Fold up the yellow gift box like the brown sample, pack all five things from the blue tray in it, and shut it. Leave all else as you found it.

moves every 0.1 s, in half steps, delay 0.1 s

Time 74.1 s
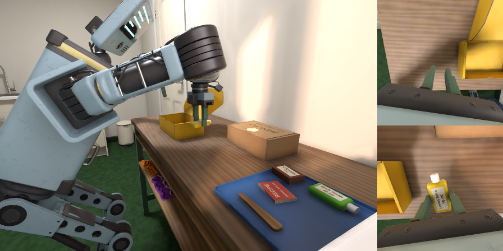C515 R507548445500600499558499419042e507488373 L461533540515599508521504402024e389496575

R453490622503512500500e497484622
R457496621503520500500e488488621
R463518606500522500500e487504607
R471542584500518500500e487516588
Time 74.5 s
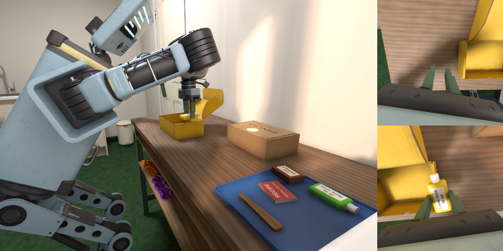C515 R497547471500600500550500413042e505486398 L461533540515599508521504402024e389496575

R484566547e496530552
R497578515e505536522
R502568499
R502548496
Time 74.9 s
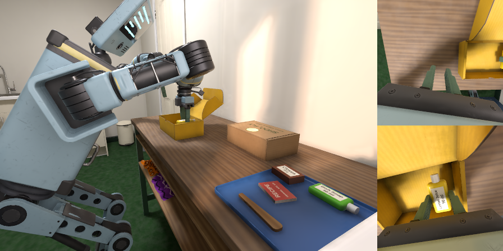C515 R494561480500600499544499410042e505493406 L461533540515599508521504402024e389496575

R502528499
R502514499
hold
hold
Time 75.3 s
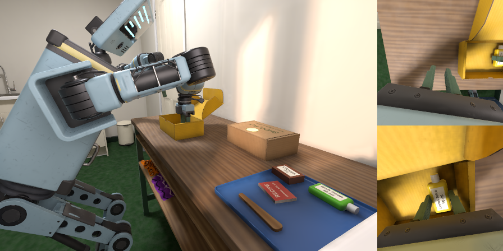C515 R494567480500600500544500410042e506495406 L461533540515599508521504402024e389496575

R500500500
hold
hold
R500454500500500500490
R499412496e491454486
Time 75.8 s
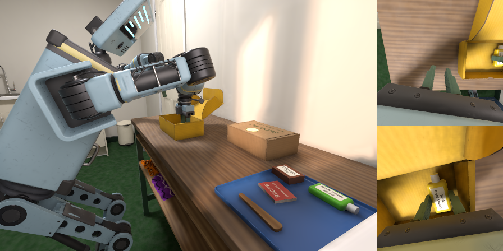C515 R494564480500600500545500410041e505494406 L461533540515599508521504402024e389496575

R505398478500502500500e493448469
R513416456500502500521e498456450
R529452422e508476416
R540488392e515500389
